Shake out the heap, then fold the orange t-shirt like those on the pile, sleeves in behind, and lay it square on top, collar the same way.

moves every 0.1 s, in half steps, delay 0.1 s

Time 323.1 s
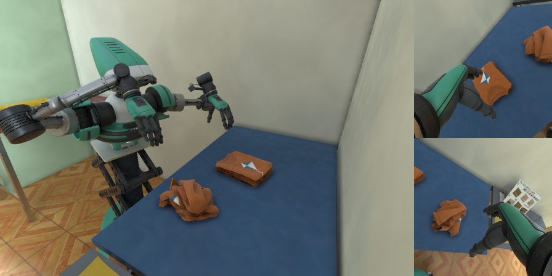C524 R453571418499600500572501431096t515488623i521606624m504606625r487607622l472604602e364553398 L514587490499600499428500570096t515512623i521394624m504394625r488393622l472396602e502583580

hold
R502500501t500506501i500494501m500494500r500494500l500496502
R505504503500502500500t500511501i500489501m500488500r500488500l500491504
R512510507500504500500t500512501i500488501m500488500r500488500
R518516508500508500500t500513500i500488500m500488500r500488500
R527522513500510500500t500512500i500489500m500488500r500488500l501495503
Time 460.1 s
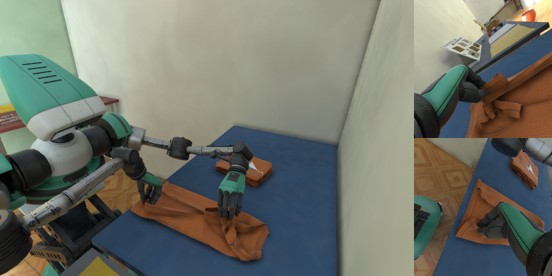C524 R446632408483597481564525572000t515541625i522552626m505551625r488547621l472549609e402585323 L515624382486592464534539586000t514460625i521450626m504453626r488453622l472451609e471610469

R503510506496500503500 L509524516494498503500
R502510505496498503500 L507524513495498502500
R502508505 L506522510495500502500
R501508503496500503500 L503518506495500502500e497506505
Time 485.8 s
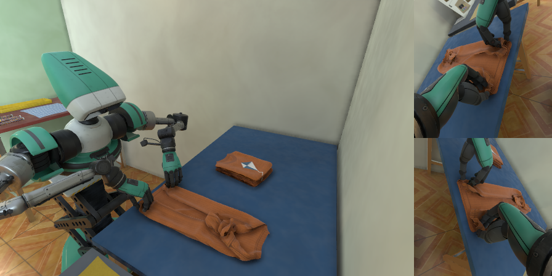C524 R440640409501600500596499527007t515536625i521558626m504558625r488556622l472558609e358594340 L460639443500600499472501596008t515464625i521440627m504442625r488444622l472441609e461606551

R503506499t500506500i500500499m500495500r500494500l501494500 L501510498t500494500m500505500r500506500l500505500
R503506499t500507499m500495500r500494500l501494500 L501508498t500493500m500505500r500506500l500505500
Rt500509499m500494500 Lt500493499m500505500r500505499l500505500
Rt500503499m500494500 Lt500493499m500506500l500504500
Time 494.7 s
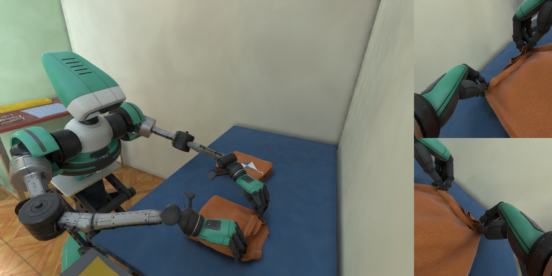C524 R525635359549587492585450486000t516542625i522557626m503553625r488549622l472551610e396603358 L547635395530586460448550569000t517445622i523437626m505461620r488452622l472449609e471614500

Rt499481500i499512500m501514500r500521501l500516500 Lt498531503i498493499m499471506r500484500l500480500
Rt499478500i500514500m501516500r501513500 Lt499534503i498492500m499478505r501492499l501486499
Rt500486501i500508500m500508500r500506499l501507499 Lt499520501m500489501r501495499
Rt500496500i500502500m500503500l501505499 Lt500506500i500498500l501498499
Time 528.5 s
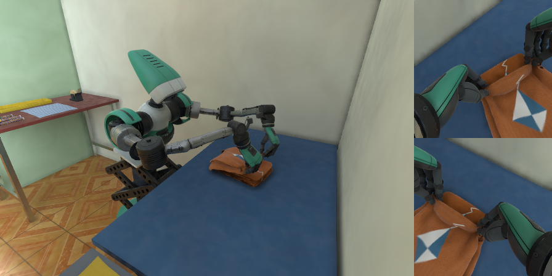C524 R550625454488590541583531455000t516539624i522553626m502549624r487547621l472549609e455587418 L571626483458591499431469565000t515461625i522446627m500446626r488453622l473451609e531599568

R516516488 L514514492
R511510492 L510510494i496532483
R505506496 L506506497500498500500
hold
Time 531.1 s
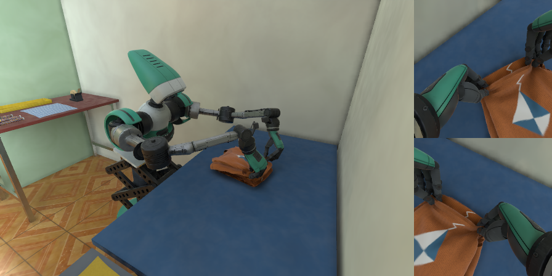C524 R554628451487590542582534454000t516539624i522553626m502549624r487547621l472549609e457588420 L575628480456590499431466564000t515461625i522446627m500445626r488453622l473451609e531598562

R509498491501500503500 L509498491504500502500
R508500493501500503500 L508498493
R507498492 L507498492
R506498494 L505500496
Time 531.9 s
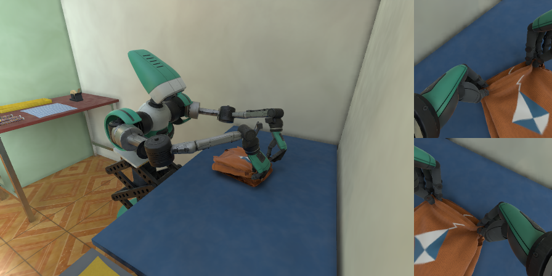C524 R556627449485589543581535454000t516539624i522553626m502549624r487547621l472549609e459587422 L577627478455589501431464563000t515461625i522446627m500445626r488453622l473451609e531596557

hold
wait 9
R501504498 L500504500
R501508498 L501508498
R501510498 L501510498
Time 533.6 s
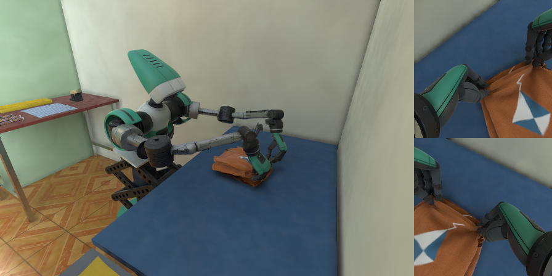C524 R556628448485589543581535454000t516539624i522553626m502549624r487547621l472549609e459588423 L577629478455589502431464563000t515460625i522445627m500445626r488453622l473451609e531596556

hold
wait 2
Rt506542475i496472485m503491495l500501500 Lt506454472i496531484m504514492l500499500
Rt503527487i498484493m502498498r499507501l499507501 Lt504470485i498518492m504507495r499493501l498493501
Rt500500498i499504499m502512501r499515501l499517501 Lt500499497i499497498m504493498r499484500l498483501
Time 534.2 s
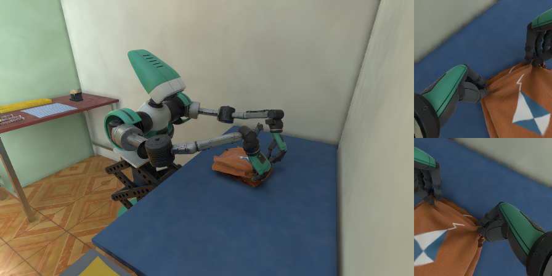C524 R556628448485589543581536454000t516540624i522553627m502549624r487547621l472549609e460588423 L577629478455589502431464563000t515460625i522445627m500445626r488453622l473451609e531596556

Rt498484500i499514499m501517500r500517501l500519500 Lt499515500i498487499m503486499r499481501l500480500
Rt498481500i498518499m501517500r501511500l501513499 Lt498518500i496483499m502486500r501488499
R500500500t498481501i498515498m500515500r501510499l501508499 L500500500t498518500i497485498r501491499l502492499
Rt499488500i499505499m500508501 Lt499509500i499495499m500497500
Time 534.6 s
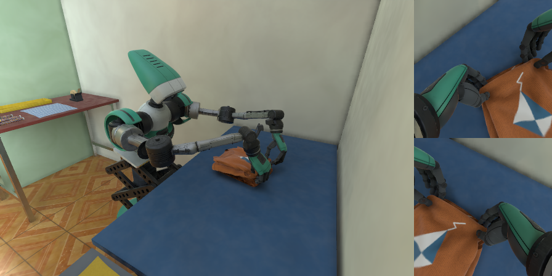C524 R556629448485589542581536454027t515526624i522569626m504567624r487565622l472569609e460588423 L578629478455589502431464563028t515474624i522432626m504430625r487434622l472430610e531597556

Rt500495501m500501501l501503500 Lt500501500
Rt500502501i500498501m500498501 Lt500497501m500501500
Rt500505500 L501498498m500501500
R503498499m500499500 L504498497i500501501
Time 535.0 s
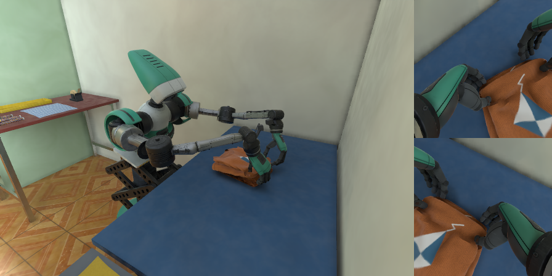C524 R556629448485589542581536454037t515519624i521571625m504571625r488570621l473572609e460588423 L578629478455589502431464563034t515478624i521429625m504429625r488430621l473428609e531596556

R505498496t500503500 L506498497498498499500
R508496493499500497500 L507496495
R509494491 L511494492497500496500
R513492489497502496500 L514490492497500496500
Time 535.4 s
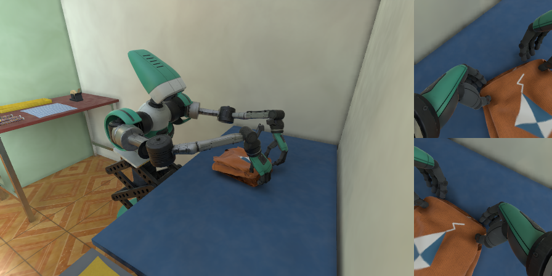C524 R557629447485590542582535454032t515523624i521570626m504571626r488570621l473573609e460588424 L579629477455589501431465563031t515476625i521430626m504430625r488430621l473428609e530596555

R512488486497502496500 L516488491497498494500
R510484485496502495500 L517484494497498494500
R506478489494500494500 L513478501497500494500
R498474495494498494500 L510472508497502494500
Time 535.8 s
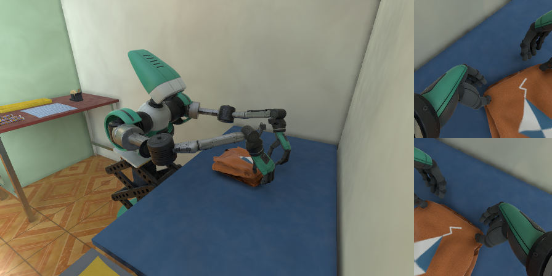C524 R560626444488591540582532452031t515524625i521570626m504571626r488570621l473573609e461586425 L583626475458591498429469563031t515476625i521430626m504430625r488430621l473428609e530594553

R493466496494496494500 L507466513496504491500
R489460494492494493500 L503462515496506491500
R489456496492494493500 L502458517496506491500
R486458497493494492500 L501458519496506491500
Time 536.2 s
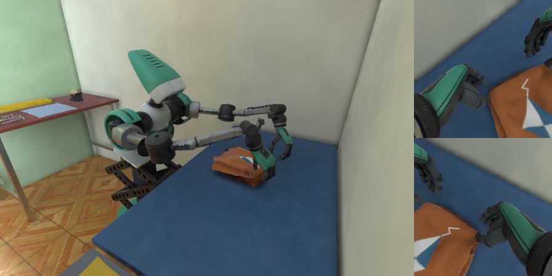C524 R559620443491593535585526453031t515524625i521570626m504571626r488570621l473573609e459583422 L584620478464593497429474566031t515476625i521430626m504430625r488430621l473428609e531592557

R486460497493494492500 L501460519496508491500
R484464496492492493500 L498462520498508492500e504486525
R484464496493490496500 L498464520498510492500
R481468497493488496500 L497468521498512492500
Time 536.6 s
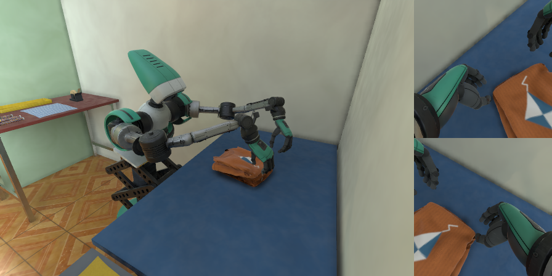C524 R556612442494595530588519456031t515524625i521570626m504571626r488570621l473573609e456580419 L585612481469595496431480570031t515476625i521430626m504430625r488430621l473428609e532590562

R478468499494486494500 L495470522498514492500
R475470500494486494500 L491470525498514492500
R472470501494486494500 L490470526498514492500
R470472504494486494500 L487472527498514492500
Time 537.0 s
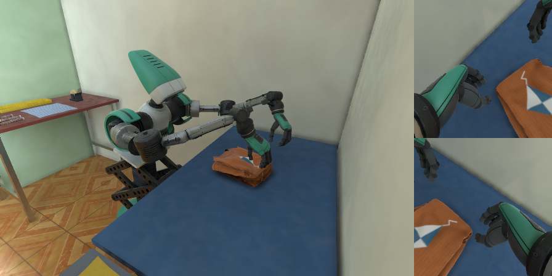C524 R552607442495596526592515463031t515524625i521570626m504571626r488570621l473573609e453579417 L584607485474597497436485576031t515476625i521430626m504430625r488430621l473428609e532589565

R468472505493488496500 L486472529497512494500
R465474506493488496500 L483472532497512494500
R464474508494486494500 L480474532498514492500
R461474508494486494500 L479476534498514492500
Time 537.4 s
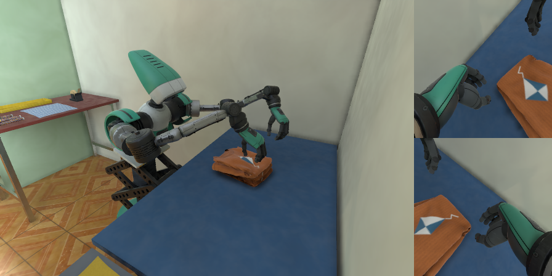C524 R545601442496598520595509471031t515524625i521570626m504571626r488570621l473573609e446577412 L581601492480598497443491582031t515476625i521430626m504430625r488430621l473428609e532590573

R458476509494488494500 L479478534497512494500
R458478509493488496500e470490484 L476480535497512494500
R460482510493488496500e472492485 L477482533497512494500
R463484509495488497500e471490486 L478484531498512495500
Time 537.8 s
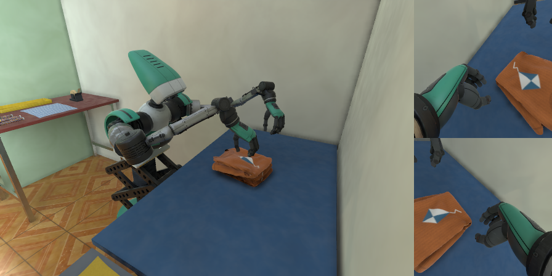C524 R538596444499599515598504480031t515524625i521570626m504571626r488570621l473573609e440576409 L577596499485599496450496587031t515476625i521430626m504430625r488430621l473428609e531591581

R466488509495490497500e477500487 L480488528498510495500
R469486506497492496500e476496489 L482486524498508495500
R473492508496494498500e482504490 L483492523499506497500
R477490505496494498500e483498493 L485490519499506497500
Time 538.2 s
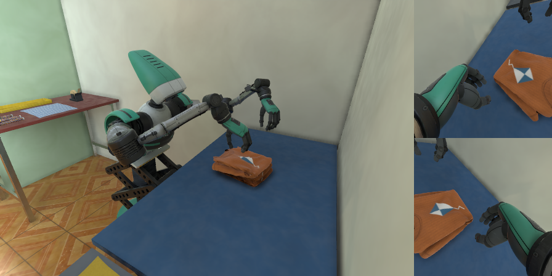C524 R531594445500599512599501486031t515524625i521570626m504571626r488570621l473573609e435575406 L574594504489599496456499590031t515476625i521430626m504430625r488430621l473428609e530591587

R481496506498494499500e487498495 L487496516499506497500
R485496503e489496496 L492494511
R489498503500498500500e495502497 L493498508
R495500502
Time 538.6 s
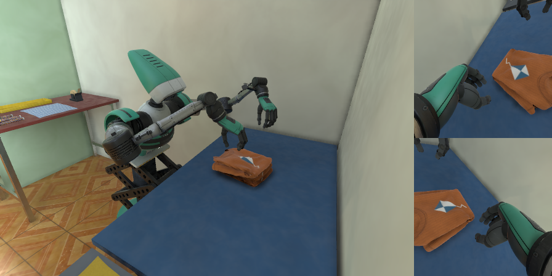C524 R527593446501599511599500489031t515524625i521570626m504571626r488570621l473573609e433576405 L571593507491599496459500591031t515476625i521430626m504430625r488430621l473428609e529592589

hold
hold
hold
L499498502
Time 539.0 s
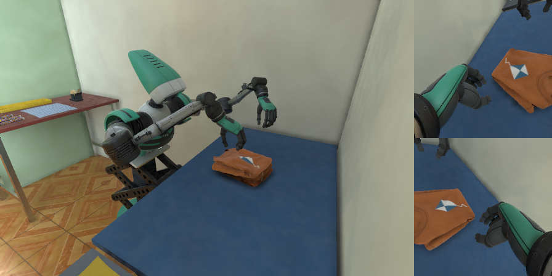C524 R527593447501599511599500489031t515524625i521570626m504571626r488570621l473573609e433576405 L571593507490599496459500591031t515476625i521430626m504430625r488430621l473428609e529592590

hold
L499498502
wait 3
B498500500
B488500500
R497498501 B472500500
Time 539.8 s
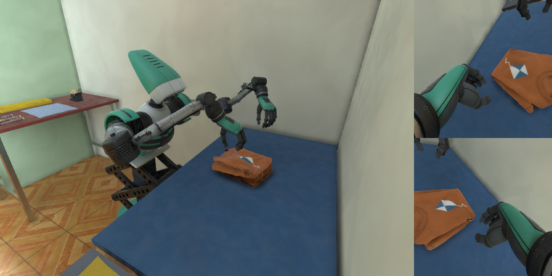C524 R527593447501599511599500489031t515524625i521570626m504571626r488570621l473573609e433576405 L571593508490599496459500591031t515476625i521430626m504430625r488430621l473428609e529592590

B456500500
L487488507499502497500 B446500500
B444500500
B451500500
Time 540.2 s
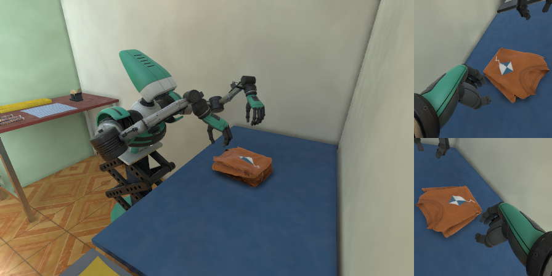C524 R511592455501599511599500489031t515524625i521570626m504571626r488570621l473573609e420576413 L555592516491599496459500591031t515476625i521430626m504430625r488430621l473428609e516591597

B465500500
B482500500
hold
hold
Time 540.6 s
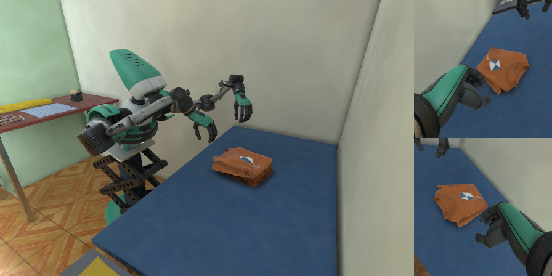C524 R500592462501599510599500489031t515524625i521570626m504571626r488570621l473573609e406576420 L544592523491599496460500591031t515476625i521430626m504430625r488430621l473428609e502592604

hold
hold
hold
hold
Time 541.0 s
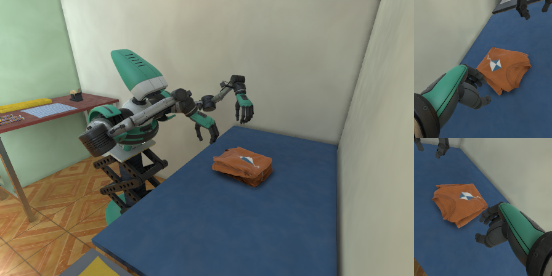C524 R501592461501599511599500489031t515524625i521570626m504571626r488570621l473573609e407576420 L545592522491599496460500591031t515476625i521430626m504430625r488430621l473428609e503592604

hold
hold
hold
hold
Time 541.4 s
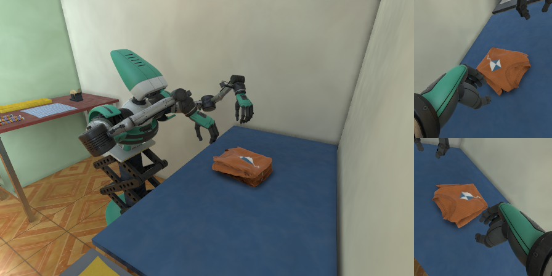C524 R501593461501599511599500489031t515524625i521570626m504571626r488570621l473573609e406576420 L545593522491599496460500591031t515476625i521430626m504430625r488430621l473428609e503592604

R497500501t500505500i500495500m500495500r500496500l500496500 L496502498t500501500i500499500m500499500r500499500l500499500
R496502503499500497500i500494500 L493506496497498496500
R493506505497500496500t500505500i500494500m500494500r500496500l500495500 L485512490496496495500r500499500
R487508507497502494500t500505500i500494500m500494500r500496500l500495500 L478516486492492493500
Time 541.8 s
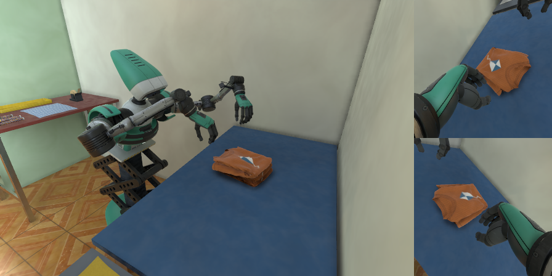C524 R500593462502599510599499489021t515529625i521565626m504565626r488566621l473569609e406576420 L544594521492600494458502591033t515477625i521429626m504429625r488429621l473427609e502593606

R484512509497502494500t500504500i500494500m500494500r500496500l500495500 L473526478491490491500
R480514512495502493500t500505500i500494500m500494500r500496500l500495500 L468532475491488488500
R479516513495502493500t500505500i500494500m500494500r500496500l500495500 L464534474489488487500
R477516513496502491500t500505500i500494500m500494500r500496500l500495500 L463534473486488488500
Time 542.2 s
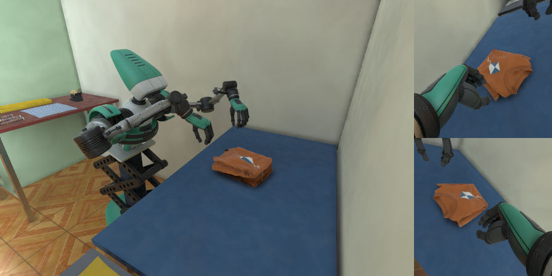C524 R497596464507600507599493488008t515534625i521557626m504558626r488562621l473562609e402577418 L538600516500599487452511587033t515477625i521429626m504429625r488429621l473427609e500597611

R477516513496500491500t500505500i500493500m500494500r500496500l500495500 L463536473486488488500
R477516513494500490500t500505500m500495500r500496500l500495500 L461536472489488487500
R479516513494502490500t500505500r500496500l500495500 L462536470489486487500
R479516513494502490500t500505499i500496499m500498499r500494500l500496500 L464536471487486486500
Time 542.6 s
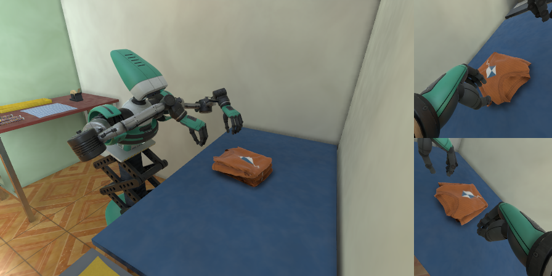C524 R493599466513599503598487488000t515539625i521552626m504552626r488557621l472556609e398579417 L531606511509598480447522582033t515477625i521429626m504429625r488429621l473427609e497600615

R479516513496502491500t501515494i499491496m500495497r500494500 L464536471487488486500
R479516513496502491500t502519492i499489495m500495497r500496500 L463536473487488486500
R479516513496502491500t502513495i499492497m500497499 L463534473488488489500
R480516512495502493500t501504499i500495499m500499500 L464534474488488489500
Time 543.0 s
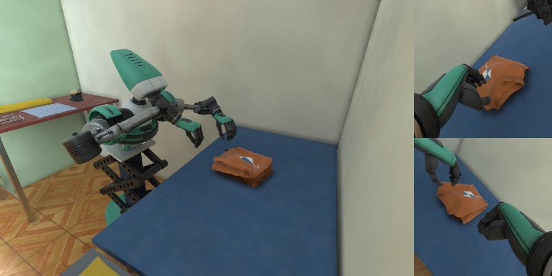C524 R489603469521598499597479487000t514544623i521552626m504550625r487551621l472553609e394581415 L523614505521594472442535573033t515477625i521429626m504429625r488429621l473427609e495605617

R481514510495500493500t501501499i500497499m500499500 L468528475490490490500
R484510507497500494500t501501499i500497499 L475524479491492491500
R490506506t501502499i500499499m501500500 L483516486495494493500
R495504504499500497500 L489510492
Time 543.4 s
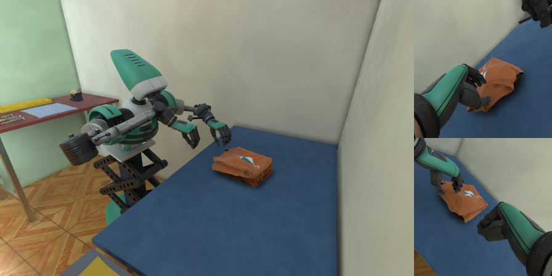C524 R486605470525597497596475487000t514540624i521549625m504549625r488551621l472553609e392582415 L519618501528590468440543568033t515477625i521429626m504429625r488429621l473427609e495609616

L495506497498498499500
hold
Rm499500500
hold
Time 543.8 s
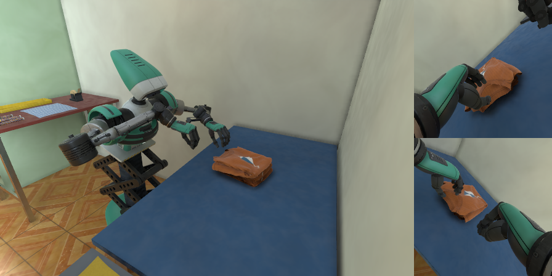C524 R486605470526597497596474487000t514540624i521549625m505549625r488551621l472553609e391582415 L518619500529590467440544566033t515477625i521429626m504429625r488429621l473427609e495610615

hold
L497500501499500497500t500499500i500501500m500501500r500501500l500501500
L495502504497500496500
Rt500503498 L492506507494500494500e492496518
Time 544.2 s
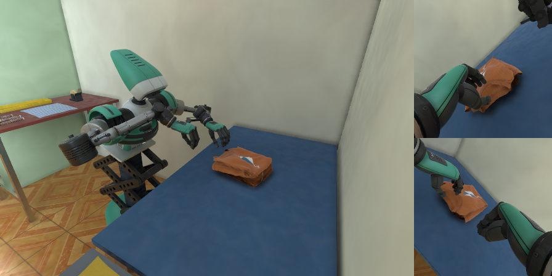C524 R486605470526597497596474487000t514540624i521549625m504549625r488551621l472553609e391582415 L517619500530589467440545566032t515477625i521430626m504430625r488429621l473428609e495611615

Ri501501500 L488508509490500492500
L484512512488498489500
L484518512485498485500
R497500501i500502500 L485522510484498484500
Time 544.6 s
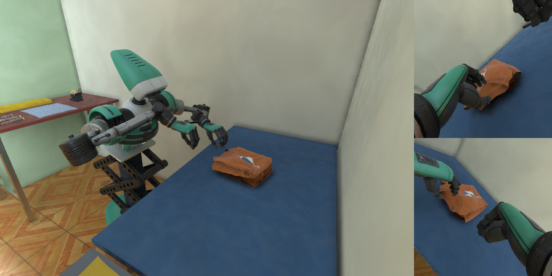C524 R486605470526597497596474487000t514539623i522548625m504549625r488551621l472553609e391582415 L515621502536585461442553562031t515476625i521430626m504430625r488430621l473428609e493611619

L489526508484500484500
L493526505484500484500
L496530503484498484500
L503534499484498484500
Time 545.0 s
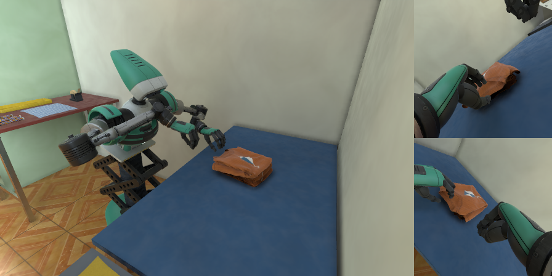C524 R486605470526597497596474487000t514539623i521548625m504549625r488551621l472553609e391582414 L514626503545575452449566555031t515476625i521430626m504430625r488430621l473428609e488614625

L507538495484498484500
L511530492487498486500
L515518490491498491500
L519506486
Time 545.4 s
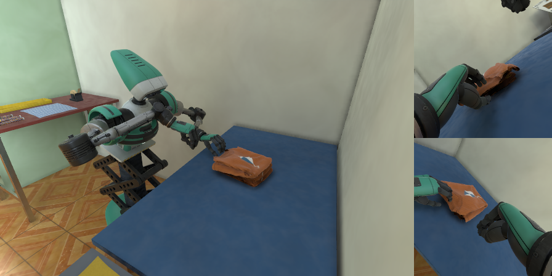C524 R486605470526597497596474487000t514539623i521548625m504549625r488551621l472553609e391582414 L516632501553565445455576547031t515476625i521430626m504430625r488430621l473428609e483621625

L523502483
L524500481
L522498485
L517498489
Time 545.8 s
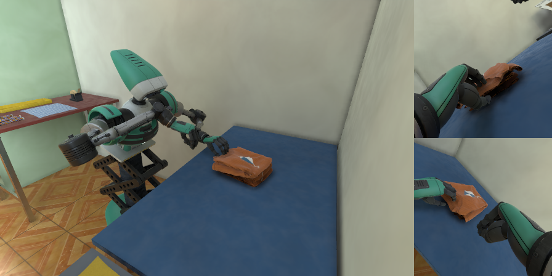C524 R486605470526597497596474487000t514539623i521548625m504549625r488551621l472553609e391582414 L520633498553565445455576546031t515476625i521430626m504430625r488430621l473428609e484623623

L510500494
L505500496
Lt500500499
hold
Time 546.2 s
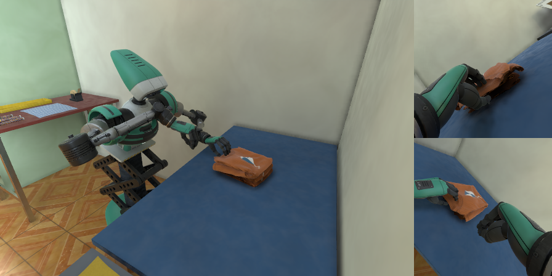C524 R486605470526597497596474487000t514539623i521548625m504549625r488551621l472553609e391582414 L522632497553565445455576546032t515477624i521430626m504430625r488430621l473428609e485624621

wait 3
L499496502
L499494502
L499490502
L497490501
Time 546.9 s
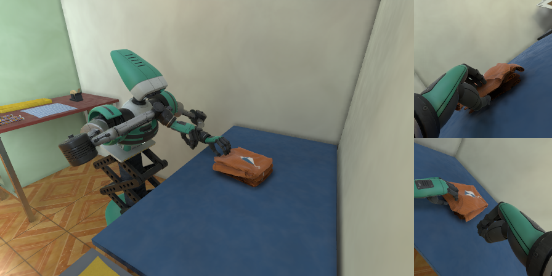C524 R486605470526597497596474487000t514539623i521548625m504549625r488551621l472553609e391582414 L522632497553565445455576546032t515477624i521430626m504430625r488430621l473428609e485624621

L496490503t500499501
L496492503
hold
L500498500
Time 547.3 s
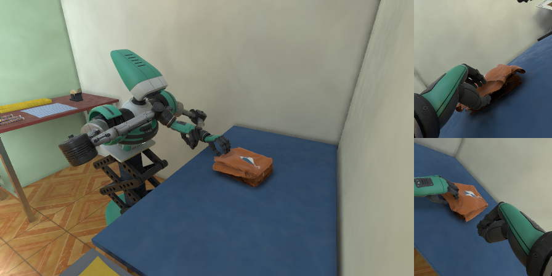C524 R486605470526597497596474487000t514539623i521548625m504549625r488551621l472553609e391582414 L521630497553565445455576546031t515476625i521430626m504430625r488430621l473428609e485623621

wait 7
L501500498t500493499i500506499m500505500r500505500l500505500
hold
Lt500498500i500506500m500505500r500505500l500505500
Lt500501500i500504500m500505500r500505500l500505500
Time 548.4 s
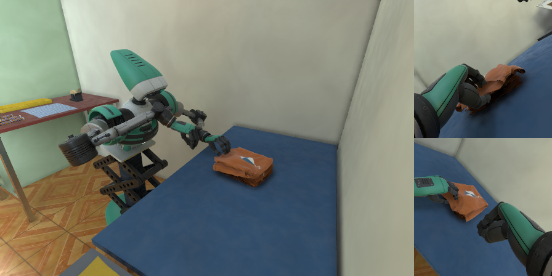C524 R486605470526597497596474487000t514539623i521548625m504549625r488551621l472553609e391582414 L522630497553565445455576546022t515472624i521435625m504434625r488434621l473432609e486623621

Li500504500m500505500r500505500l500505500
Li500505500m500505500r500505500l500505500
Li500504500m500505500r500505500l500505500
Li500505500m500505500r500505500l500505500
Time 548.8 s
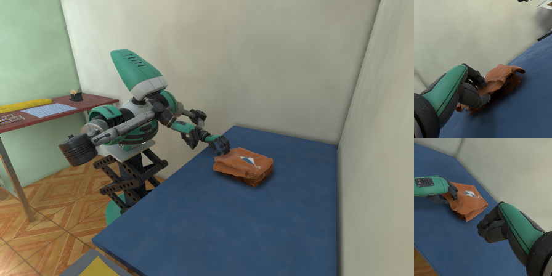C524 R486605470526597497596474487000t514539623i521548625m504549625r488551621l472553609e391582414 L522630497553565445455576546018t515473624i521441625m504440625r488440622l472438609e486623621

Li500505500m500505500r500505500l500505500
Li500505500m500505500r500505500l500505500
Li500505500m500505500r500505500l500505500
Li500505500m500505500r500505500l500505500
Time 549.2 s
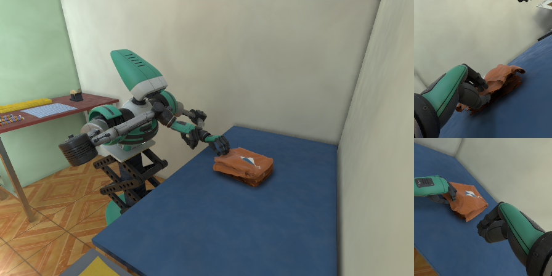C524 R486605470526597497596474487000t514539623i521548625m504549625r488551621l472553609e391582414 L522630497553565445455576546012t515473624i521446625m504446625r488446622l472444609e486623621

Li500505499m500505500r500505500l500505500
Lt500496500i500502500m500501500r500504500l500504500
Lt502478494i499509496m500504497r500503500
Lt504462484i498517491m501509494
